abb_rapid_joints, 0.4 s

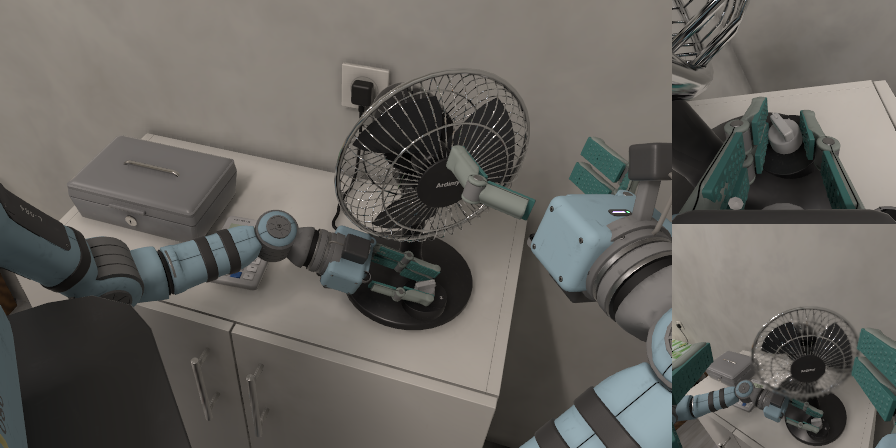R joints 58 6 75 85 -86 145, 538 -23 427, 18 98 -7, 96 -19 -20, 120. L joints 21 8 66 71 -39 -85, 589 151 61, 79 -52 -32, -60 -77 -23, 30. Torso joints 368. Camera 199 -339 743, 33 66 -68, 90 -44 1
T_ROB_R: MoveAbsJ [57.5,5.6,75.0,85.3,-86.4,145.0], vmax, fine, tool0;
T_ROB_R: g_MoveTo 119.9;
T_ROB_L: MoveAbsJ [21.0,8.1,65.8,71.3,-39.0,-84.6], vmax, fine, tool0;
T_ROB_L: g_MoveTo 29.9;
Set_torso [367.8];

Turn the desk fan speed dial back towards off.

T_ROB_R: MoveAbsJ [57.5,5.6,74.9,85.3,-86.4,144.9], vmax, fine, tool0;
T_ROB_L: MoveAbsJ [18.9,6.3,69.1,65.3,-35.1,-78.8], vmax, fine, tool0;
T_ROB_L: g_MoveTo 26.0;
